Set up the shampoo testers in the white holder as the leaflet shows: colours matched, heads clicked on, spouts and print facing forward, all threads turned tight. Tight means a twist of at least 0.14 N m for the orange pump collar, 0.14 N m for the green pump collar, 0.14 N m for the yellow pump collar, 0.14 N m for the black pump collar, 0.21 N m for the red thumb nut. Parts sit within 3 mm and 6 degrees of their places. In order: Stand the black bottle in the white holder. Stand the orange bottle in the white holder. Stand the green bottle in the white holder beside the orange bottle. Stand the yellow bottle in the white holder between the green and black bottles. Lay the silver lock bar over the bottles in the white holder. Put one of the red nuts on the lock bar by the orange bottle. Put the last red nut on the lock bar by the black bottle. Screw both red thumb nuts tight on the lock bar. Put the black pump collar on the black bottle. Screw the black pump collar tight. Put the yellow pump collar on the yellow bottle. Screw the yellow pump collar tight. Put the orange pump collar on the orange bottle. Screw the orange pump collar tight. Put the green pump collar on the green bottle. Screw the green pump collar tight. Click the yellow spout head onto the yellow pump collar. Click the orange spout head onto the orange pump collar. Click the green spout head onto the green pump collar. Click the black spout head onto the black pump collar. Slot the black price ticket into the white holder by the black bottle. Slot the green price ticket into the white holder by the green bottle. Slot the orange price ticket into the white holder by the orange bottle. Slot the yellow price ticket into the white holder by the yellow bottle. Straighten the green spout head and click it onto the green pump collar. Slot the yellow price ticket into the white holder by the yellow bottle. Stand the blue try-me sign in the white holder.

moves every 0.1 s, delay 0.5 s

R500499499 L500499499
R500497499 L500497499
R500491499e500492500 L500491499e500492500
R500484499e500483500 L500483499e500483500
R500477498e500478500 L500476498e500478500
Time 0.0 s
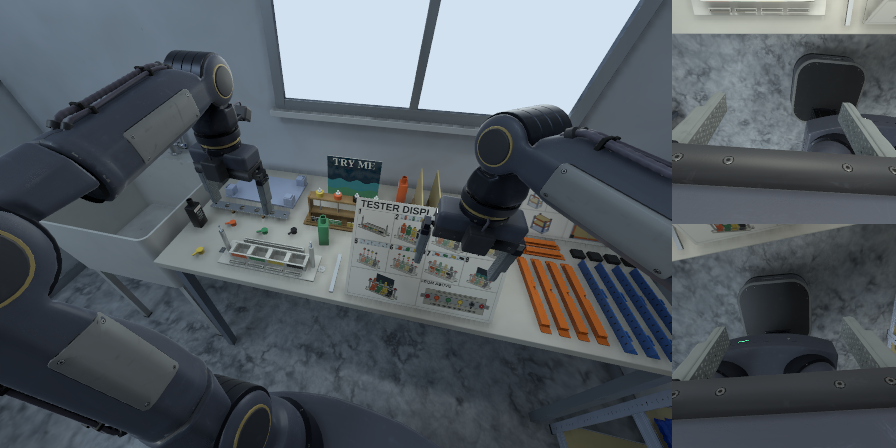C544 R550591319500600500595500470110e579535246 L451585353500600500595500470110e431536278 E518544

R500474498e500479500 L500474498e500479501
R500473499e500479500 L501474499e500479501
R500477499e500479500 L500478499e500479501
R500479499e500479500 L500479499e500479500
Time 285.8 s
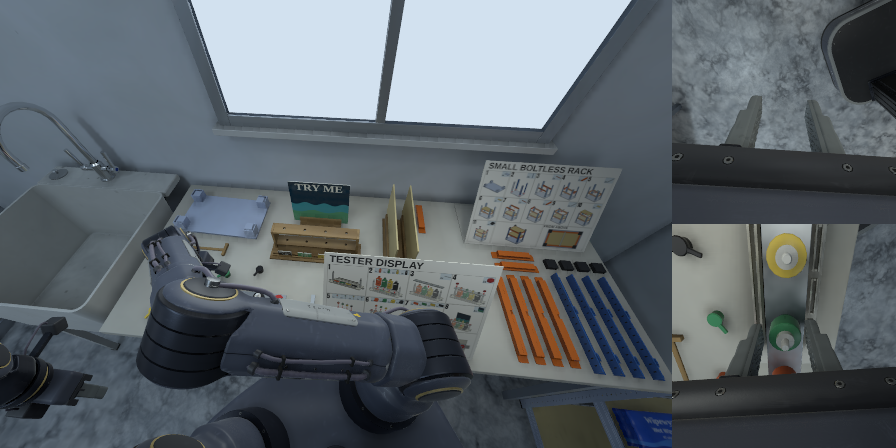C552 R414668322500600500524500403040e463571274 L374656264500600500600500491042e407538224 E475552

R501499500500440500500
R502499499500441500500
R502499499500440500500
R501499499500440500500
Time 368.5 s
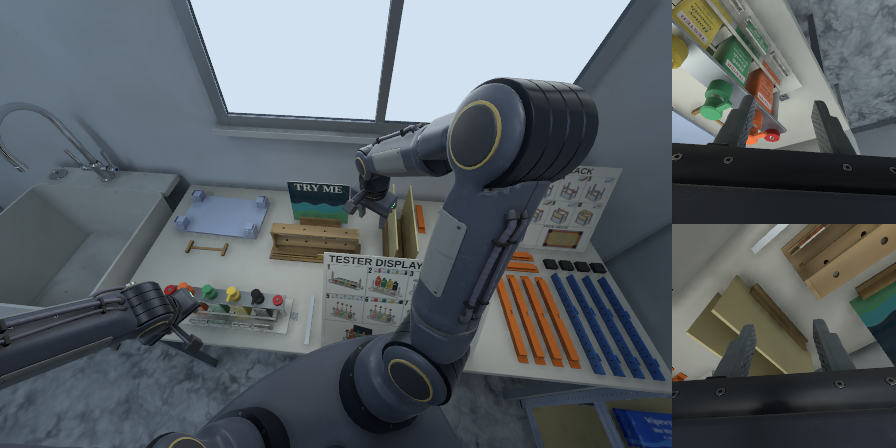C552 R523643368508599511417501555055e541534305 L406656300473595518446501416055e400542243 E475552

L501497496501461495500
L501497496502461495500
L501497496503461496500
L500497496503461496500
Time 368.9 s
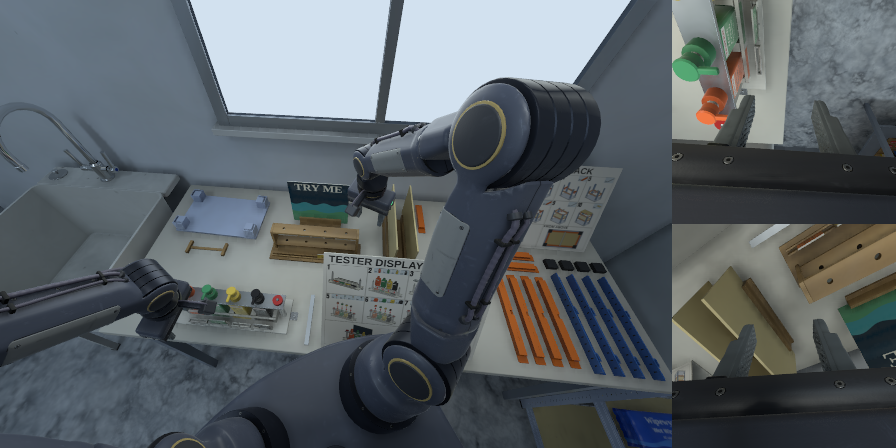C552 R523643368507599512413500549055e542534305 L406654298475597500501501400055e399543246 E475552

L500497496504461497500
L500497496504462497500
L500496496505461497500
L499495497505460498500
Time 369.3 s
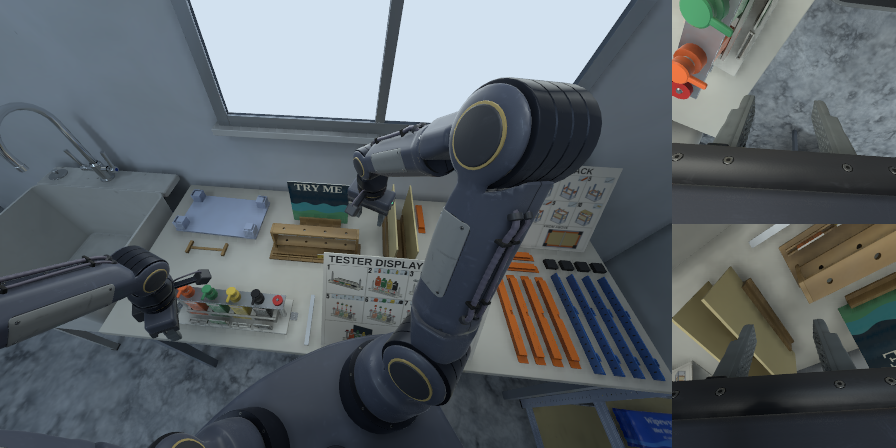C552 R523643368507599512413500550055e542534305 L406653297485598490555500417055e399543246 E475552

L498496496505461499500
L497495495505461500500
L496495493505462501500
L495494492504469501500
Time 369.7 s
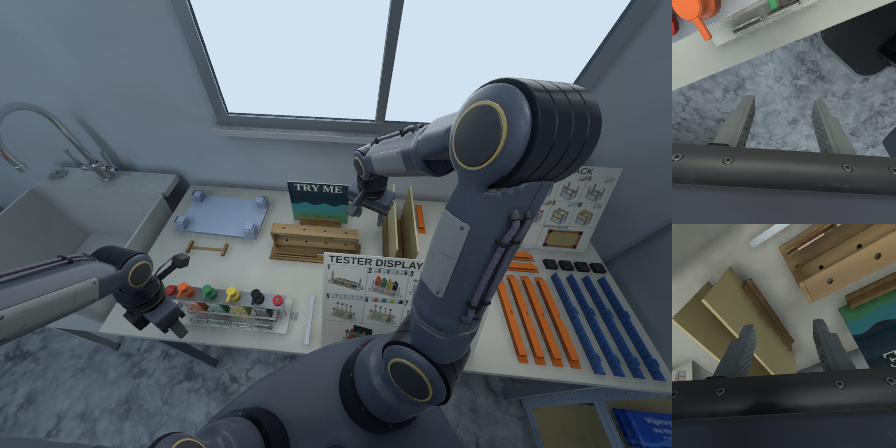C552 R523643368507599512413500550055e542534305 L406652295497600491594500467055e401541242 E475552

L494494491503479501500
L496495494501489500500
L499498497
hold
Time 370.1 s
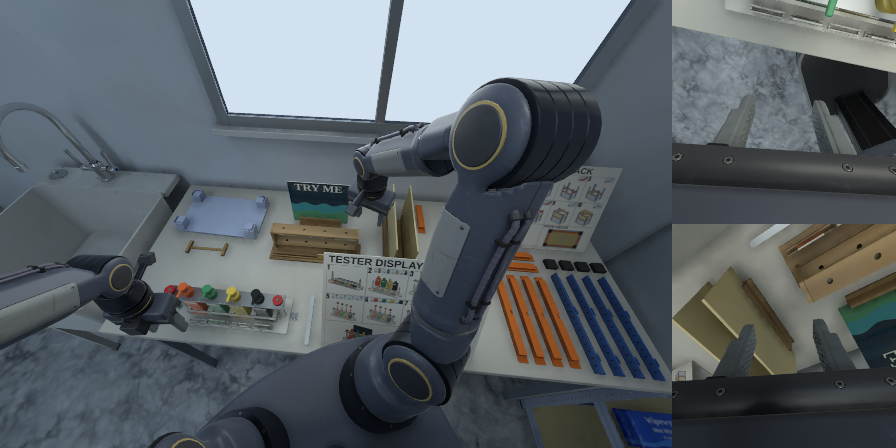C552 R523643368507599512413500550055e542534305 L405650294500600497599500517055e405539237 E475552

hold
hold
hold
hold
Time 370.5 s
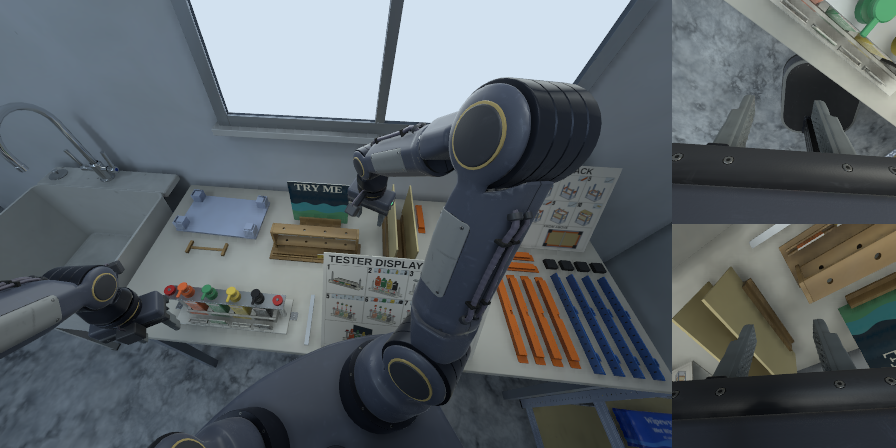C552 R523643368507599512413500550055e542534305 L403649291500600500591500542055e407537233 E475552

R501500499
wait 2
R501499499
hold
B501504500
B502516501
B505532503
B507545504
B508550504
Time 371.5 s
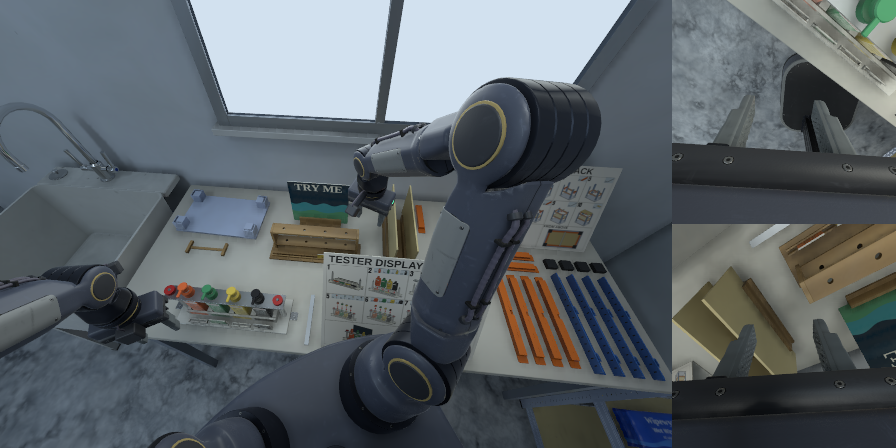C552 R523643368507599512413500550055e542534305 L403649291500600500591500542055e407537233 E475552

B507548503
B506539503
B504525502
hold
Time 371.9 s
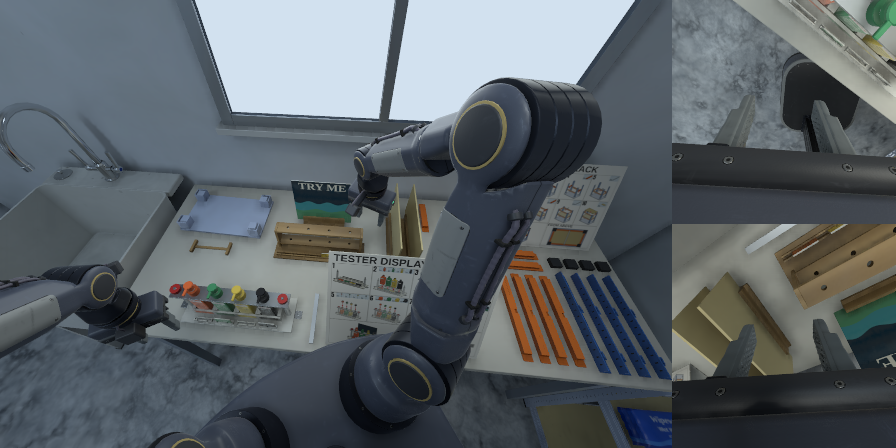C552 R522643368506599512413500550055e538534304 L402648291500600500591500542055e403537232 E475552

hold
hold
hold
hold
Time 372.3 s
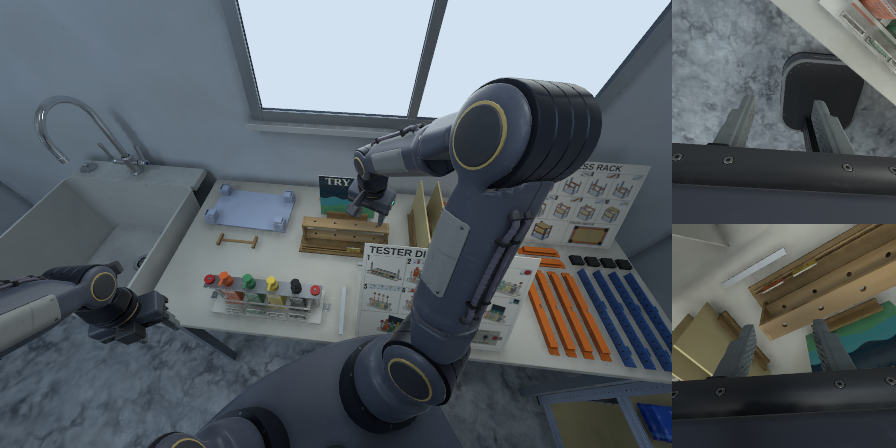C552 R524643368507599512413500550055e542534305 L403649291501600500591499542055e407537234 E475552

hold
hold
hold
R504508500500497500500
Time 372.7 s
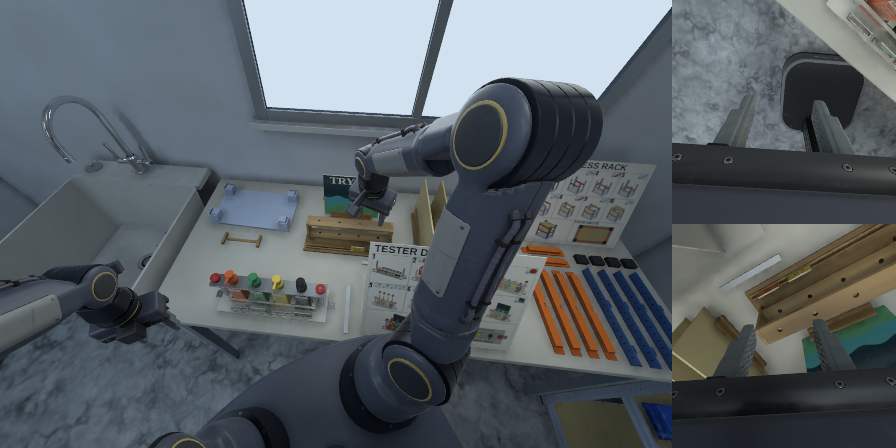C552 R523643368507599512413500550055e541534305 L403649291500600500591500542055e406537233 E475552

R507519500501494500500
R510531501501490500500
R513538501501487500500
R515543502501486499500
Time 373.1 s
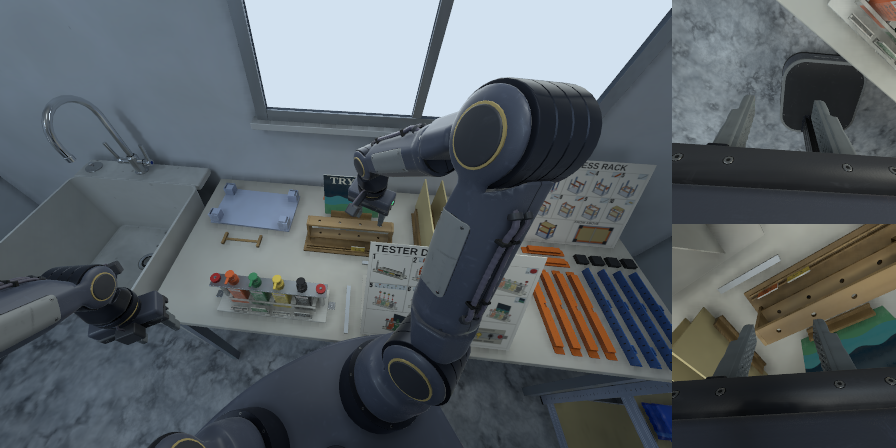C552 R523643368507599512413500550055e542534305 L403649291500600500591500542055e407537233 E475552

R515543502501486499500
R514543502502486500500
R514541501502487500500
R512533500501489500500
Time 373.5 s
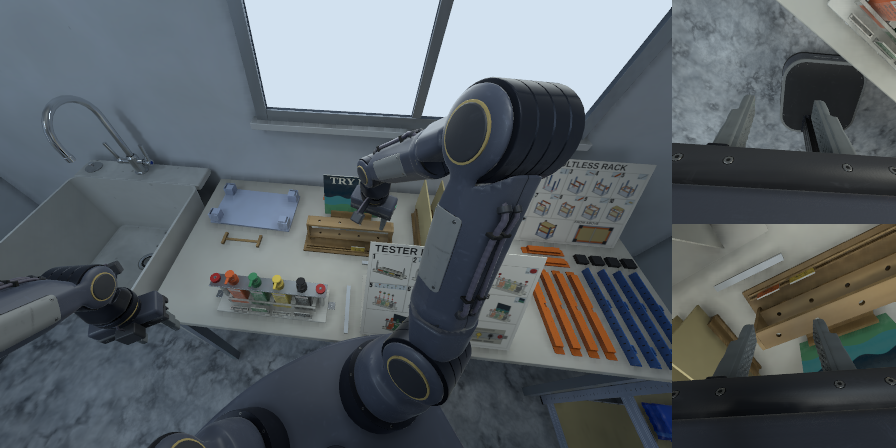C552 R527655369505599514407500537055e540537312 L403649291500600500591500542055e407537234 E475552

R509523501501492500500
R505512500501496501500
hold
R500500499
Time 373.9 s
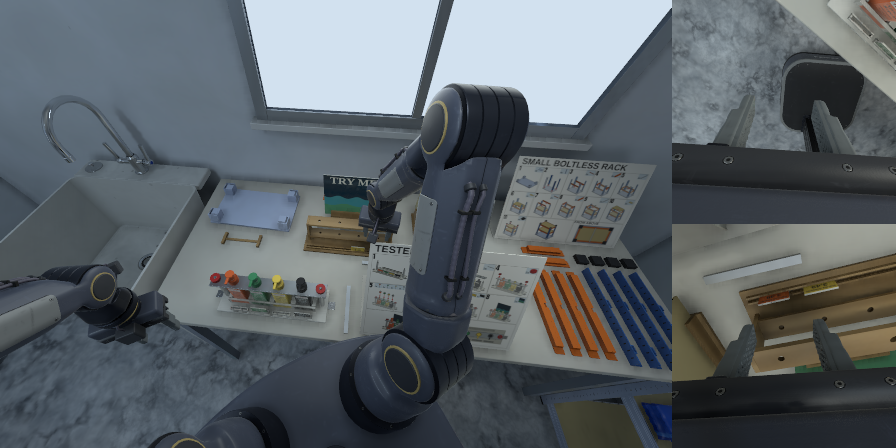C552 R532672370504599516402500520055e539546326 L403649291500600500591500542055e407537233 E475552

hold
R500501500
R500511502
R501522504500499499500
